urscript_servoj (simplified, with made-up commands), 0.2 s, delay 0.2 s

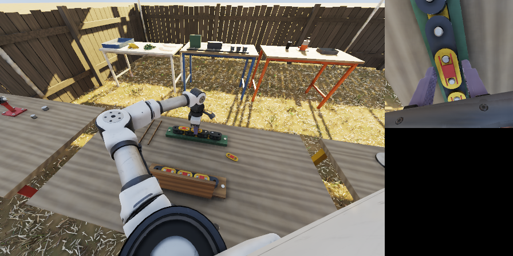R joints -23 97 98 92 83 81 51, 747 -212 73, 0 -1 -100, -87 50 -1, 40. Torso joints 674. Base. Camera 247 -25 618, 67 -22 -71, -31 -95 0
servoj([-0.4056, 1.6899, 1.7056, 1.6143, 1.4541, 1.4217, 0.8967])
rq_move(162)
set_torso([0.674])
set_base([0.000, 0.000, 0.0000])

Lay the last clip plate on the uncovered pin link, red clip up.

servoj([-0.3900, 1.7302, 1.6654, 1.6846, 1.4199, 1.4496, 0.8608])
rq_move(139)
set_base([0.000, 0.000, 0.0001])
